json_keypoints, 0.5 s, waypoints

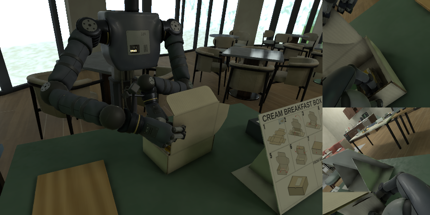R 607 -94 965, -21 91 -35, 98 19 -8, 3, tips 14 36 123, 23 55 124, 6 55 124, -10 43 56, -22 41 51. L 445 -101 839, -8 -2 -100, -100 -5 8, 0, tips 14 -45 123, 22 -57 122, 6 -57 122, -10 -43 56, -22 -42 51. Base. Camera 1042 -454 1311, -75 49 -44, 53 85 3
{"right": {"points": [631.3, -203.8, 1007.2, 595.2, -96.4, 965.9, 618.1, -92.0, 964.0], "thumb": [14.3, 36.4, 122.8], "index": [22.8, 54.8, 124.2], "middle": [6.3, 54.9, 124.2], "ring": [-10.1, 42.9, 56.3], "little": [-22.3, 41.5, 51.4]}, "left": {"points": [454.6, -98.6, 958.1, 434.7, -101.7, 839.4, 454.6, -100.6, 837.7], "thumb": [14.4, -45.0, 122.6], "index": [22.1, -56.8, 122.4], "middle": [6.3, -56.7, 121.8], "ring": [-10.0, -43.0, 55.9], "little": [-21.7, -41.7, 51.2]}, "base": [0.0, 0.0, 0.000]}

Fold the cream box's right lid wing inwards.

{"right": {"points": [633.7, -205.4, 1004.0, 599.5, -97.4, 962.9, 619.1, -93.6, 961.6], "thumb": [15.3, 49.8, 117.6], "index": [21.6, 48.3, 121.8], "middle": [5.7, 47.6, 120.9], "ring": [-10.2, 42.7, 56.8], "little": [-21.8, 41.0, 51.6]}, "left": {"points": [456.7, -99.4, 957.3, 437.2, -102.8, 838.6, 457.1, -101.7, 836.9], "thumb": [19.8, -77.0, 104.5], "index": [20.9, -44.4, 117.3], "middle": [5.2, -44.7, 115.9], "ring": [-10.1, -43.3, 55.7], "little": [-21.1, -40.9, 52.0]}, "base": [0.0, 0.0, 0.001]}
